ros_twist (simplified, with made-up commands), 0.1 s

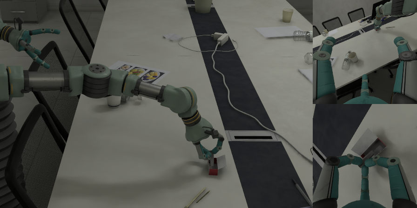R 612 -678 40, 32 -33 -89, -71 55 -45, 10, tips 0 -15 133, 7 5 130, -12 8 133. L 435 -11 281, 45 -85 -27, -81 -52 26, 142, tips 0 82 147, 71 -41 147, -71 -41 147. Camera -410 -1383 890, 64 60 -47, 69 -72 2

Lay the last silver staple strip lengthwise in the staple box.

right_twist: {linear: {x: -0.027, y: -0.033, z: 0.018}, angular: {x: -0.07, y: 0.02, z: 0.15}}
right_gripper: {position: 0.000}
right_thumb: {thumb_x: 0.000, thumb_y: 0.000, thumb_z: 0.000}
right_index: {index_x: 0.000, index_y: 0.000, index_z: 0.000}
right_middle: {middle_x: 0.000, middle_y: 0.000, middle_z: 0.000}
left_twist: {linear: {x: 0.000, y: 0.000, z: 0.000}, angular: {x: 0.00, y: 0.00, z: 0.00}}
left_gripper: {position: 0.142}
left_thumb: {thumb_x: 0.000, thumb_y: 0.000, thumb_z: 0.000}
left_index: {index_x: 0.000, index_y: 0.000, index_z: 0.000}
left_middle: {middle_x: 0.000, middle_y: 0.000, middle_z: 0.000}
